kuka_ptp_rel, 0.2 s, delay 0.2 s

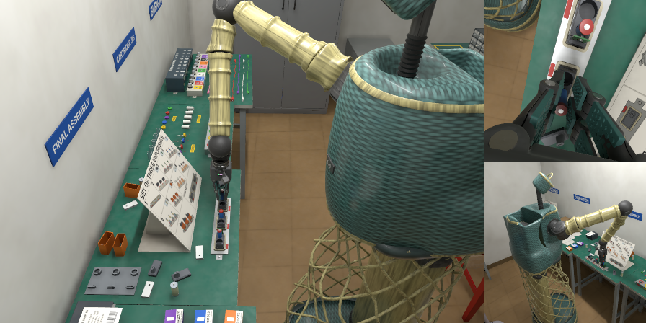R joints 119 42 10 128 -114 -31 0, 489 -335 86, 0 0 -100, 99 -12 0, 15. Torso joints 813. Base. Camera 535 809 1104, -9 -79 -60, -99 11 0

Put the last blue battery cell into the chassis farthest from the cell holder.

PTP_REL {A1 -0.50, A2 0.14, A3 0.11, A4 -0.21, A5 -0.52, A6 0.00, A7 0.26}
GRIP(8.8)
